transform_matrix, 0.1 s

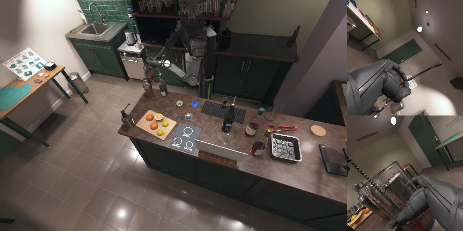R 521 -17 110, 10 98 -18, 100 -9 3, 81, tips 12 -9 103, 17 91 103, 2 90 106, -12 89 103, -23 88 85. L 498 -20 280, 44 -87 22, -90 -44 4, 0, tips 15 -34 90, 16 -46 92, 5 -38 54, -9 -36 47, -18 -35 43. Base. Camera 537 1416 1141, -8 -61 -79, -96 26 -10
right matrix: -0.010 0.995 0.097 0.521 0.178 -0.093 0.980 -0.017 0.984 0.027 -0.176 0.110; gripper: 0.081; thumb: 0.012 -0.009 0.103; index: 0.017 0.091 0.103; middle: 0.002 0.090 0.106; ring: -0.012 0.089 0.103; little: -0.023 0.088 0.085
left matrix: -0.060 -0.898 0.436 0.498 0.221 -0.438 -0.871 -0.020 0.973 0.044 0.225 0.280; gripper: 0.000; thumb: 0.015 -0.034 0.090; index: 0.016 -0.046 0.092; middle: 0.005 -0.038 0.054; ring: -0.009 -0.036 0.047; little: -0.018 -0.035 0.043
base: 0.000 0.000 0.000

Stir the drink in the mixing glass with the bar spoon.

right matrix: -0.010 0.995 0.097 0.521 0.179 -0.093 0.979 -0.016 0.984 0.027 -0.177 0.111; gripper: 0.072; thumb: 0.013 0.027 0.103; index: 0.017 0.064 0.107; middle: 0.004 0.071 0.107; ring: -0.010 0.076 0.105
left matrix: -0.061 -0.898 0.435 0.515 0.223 -0.437 -0.871 0.001 0.973 0.043 0.227 0.280; gripper: 0.001; thumb: 0.016 -0.037 0.088; index: 0.017 -0.042 0.089; middle: 0.005 -0.037 0.053
